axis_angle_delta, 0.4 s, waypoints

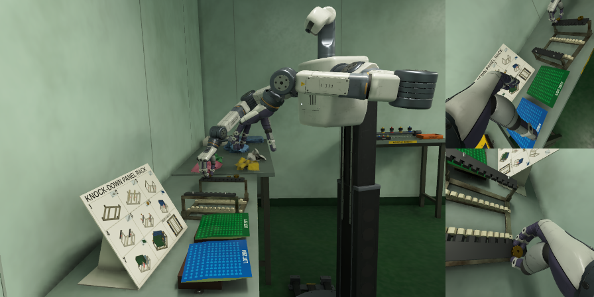R 514 -307 951, -1 0 -100, 82 57 -1, 20, tips 15 28 125, 24 62 125, 7 63 125, -10 41 57, -22 41 52. L 476 295 1174, 0 -1 -100, -64 77 0, 96, tips 15 12 123, 21 -106 124, 4 -106 125, -13 -107 122, -28 -104 102. Base. Camera 816 1234 1336, -24 -96 -16, -97 25 -5

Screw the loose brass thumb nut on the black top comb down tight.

right position: 0.0 -0.1 0.0; rotation: 0.00 0.00 -1.00 34.1; gripper: 0.5; thumb: 0.2 0.8 -0.2; index: -0.1 -0.4 -0.1; middle: 0.0 -0.4 -0.1; ring: 0.0 0.1 -0.1; little: 0.0 0.0 0.0
left position: 0.0 0.0 0.0
base: 0.0 0.0 0.0
